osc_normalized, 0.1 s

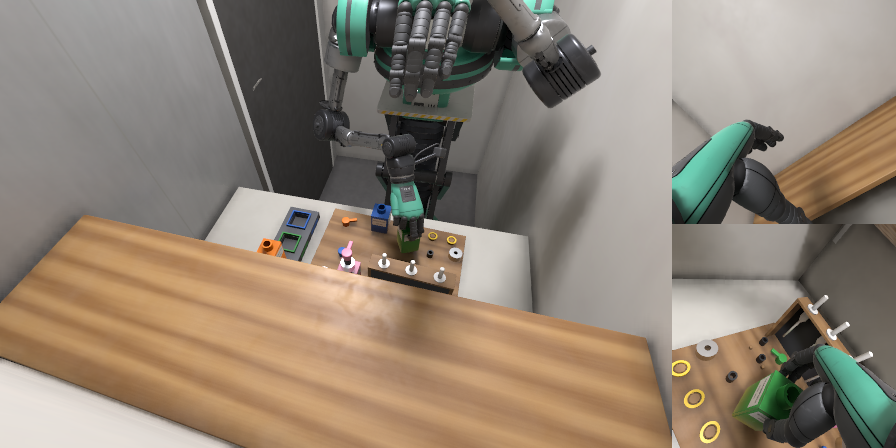R 410 28 126, 0 0 -100, 90 44 0, 48, tips 15 12 125, 24 75 125, 6 74 126, -10 40 59, -21 40 54. L 582 2 625, 50 0 -87, -87 0 -50, 96, tips 15 12 123, 21 -106 124, 4 -106 125, -13 -107 122, -28 -104 102. Base. Camera 980 46 855, -57 -23 -78, -28 96 -8

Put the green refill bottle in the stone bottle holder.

[0.000, 0.000, 0.000, 0.000, 0.000, 0.000, 0.32, 0.000, 0.000, 0.000, 0.000, 0.000, 0.000, 0.000, 0.000, 0.000, 0.000, 0.005, -0.008, 0.000, 0.000, 0.000, 0.000, 0.000, 0.000, 0.000, 0.000, 0.000, -1.00, 0.000, 0.000, 0.000, 0.000, 0.000, 0.000, 0.000, 0.000, 0.000, 0.000, 0.000, 0.000, 0.000, 0.000, 0.000, 0.000, 0.000, 0.000]
